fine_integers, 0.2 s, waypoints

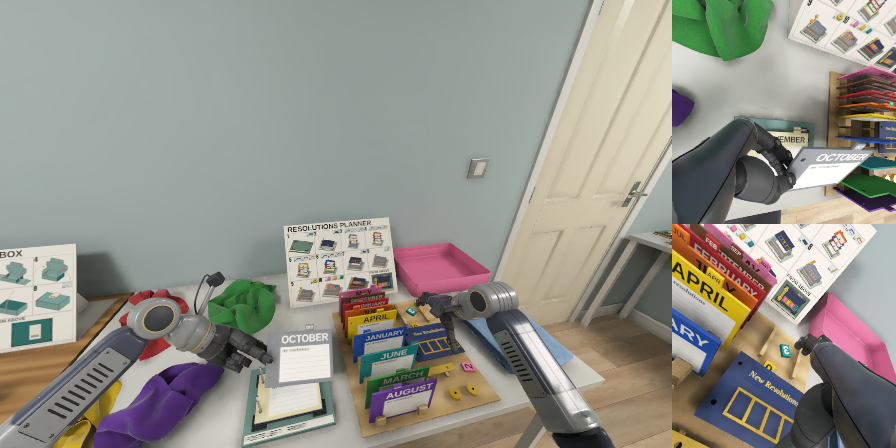R 522 -396 75, 0 0 -100, 100 0 0, 96, tips 15 -36 106, 21 130 107, 4 130 108, -12 131 105, -30 123 86. L 480 60 142, -40 -82 -41, -67 -5 74, 0, tips 15 -39 124, 23 -53 126, 6 -53 125, -10 -42 56, -22 -42 51. Base. Head -12 24. Camera 124 -20 616, 89 -19 -41, -21 -98 0
52245,-39643,7549,-22202,-22183,-13,9600,1509,-3626,10645,2094,12971,10676,375,13005,10825,-1217,13076,10491,-2994,12283,8606,48003,5991,14207,17167,-10188,1060,0,1468,-3910,12411,2319,-5307,12559,590,-5304,12482,-1040,-4245,5592,-2192,-4180,5071,0,0,0,-2101,4197

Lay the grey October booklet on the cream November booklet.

52243,-39664,7546,-22199,-22180,-21,9600,1494,-3667,10627,2087,12975,10669,367,13023,10816,-1210,13093,10479,-3047,12497,8276,47821,7529,14105,17028,-8493,-824,55,1597,-5517,11808,2136,-4433,12218,520,-4561,12095,-1063,-4267,5578,-2120,-4101,5135,3,-1,0,-2101,4182
